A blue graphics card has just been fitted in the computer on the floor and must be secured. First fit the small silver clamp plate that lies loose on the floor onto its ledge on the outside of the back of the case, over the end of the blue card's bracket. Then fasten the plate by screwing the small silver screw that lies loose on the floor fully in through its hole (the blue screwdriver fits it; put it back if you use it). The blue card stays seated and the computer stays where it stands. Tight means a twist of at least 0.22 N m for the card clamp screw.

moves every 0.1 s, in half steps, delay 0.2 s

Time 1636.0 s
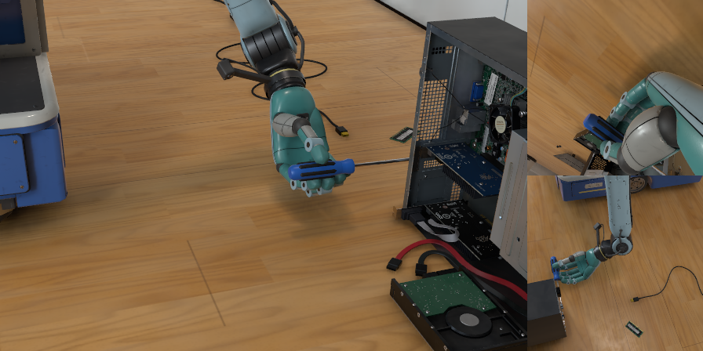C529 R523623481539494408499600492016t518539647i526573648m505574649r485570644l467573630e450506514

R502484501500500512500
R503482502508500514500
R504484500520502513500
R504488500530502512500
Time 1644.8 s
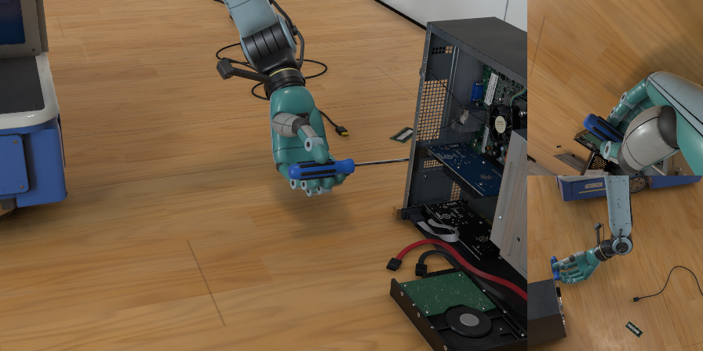C529 R523623481539494408499600493016t518539647i525573648m505574648r485570645l467573630e449506513

hold
hold
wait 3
R502498501
hold
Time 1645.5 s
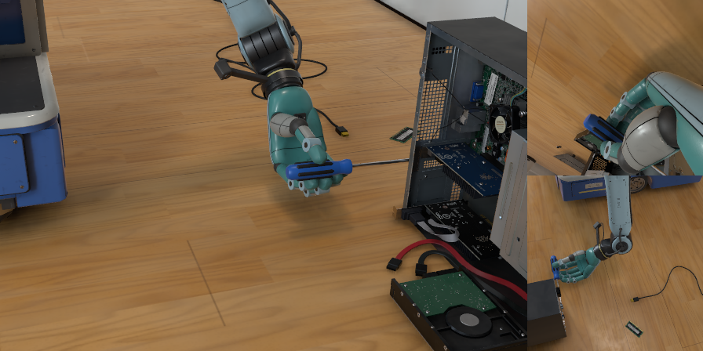C529 R522623480539494408499600493016t518539647i525573648m505574648r485570645l467573630e449506513

hold
R502500501
hold
Rt501522492m501495498r500496498
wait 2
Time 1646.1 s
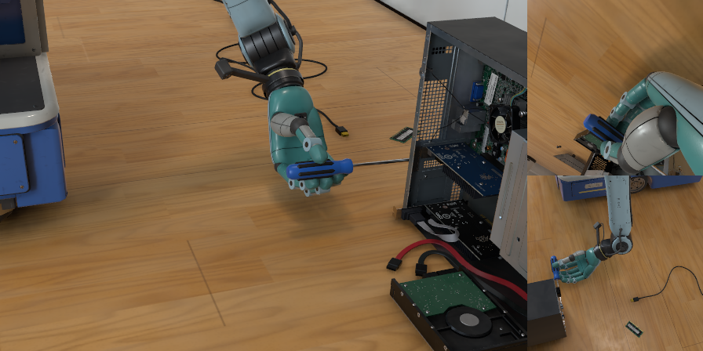C529 R523623481539494408498600493016t518539647i525573648m505574648r485570645l467573630e449506513

hold
R502498501
R506498501
R508498502
R508498502
hold
